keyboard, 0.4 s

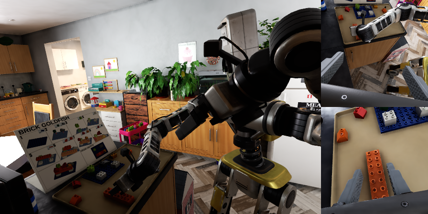R -195 448 555, -65 68 34, 46 0 89, 45. L 81 131 338, -40 68 62, 83 -3 56, 110. Base. Camera 1413, -2 25 97, 100 7 0

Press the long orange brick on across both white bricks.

R> a2 f18
